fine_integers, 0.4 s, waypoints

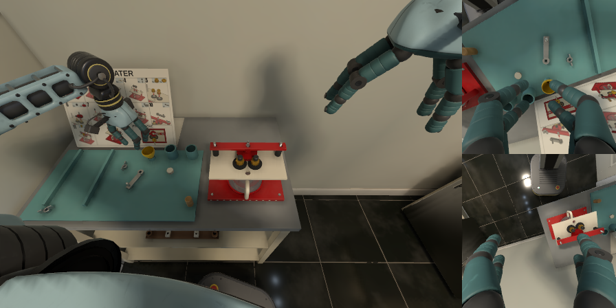R 403 -117 420, 0 0 -100, 0 100 0, 112, tips 19 -66 131, 19 66 131, -19 66 131, -19 -66 131. L 408 432 166, 0 -2 -100, 12 99 -2, 30, tips 19 23 131, 19 -23 131, -19 -24 131, -19 23 131. Base. Camera 125 25 585, 60 19 -78, 30 -95 0
40287,-11746,42007,3,-31395,16,11170,1856,-6587,13115,1857,6574,13120,-1857,6573,13120,-1857,-6571,13121,40831,43231,16600,1873,31354,-365,3027,1902,2322,13089,1857,-2326,13133,-1857,-2362,13098,-1857,2309,13102,0,0,0

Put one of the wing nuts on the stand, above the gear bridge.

40271,-11774,42008,1,-31389,21,11170,1856,-6583,13117,1857,6567,13123,-1857,6567,13123,-1857,-6567,13123,38289,53038,4696,-3344,31256,-165,3069,1902,2326,13086,1857,-2314,13136,-1857,-2375,13096,-1857,2244,13092,-19,1,1
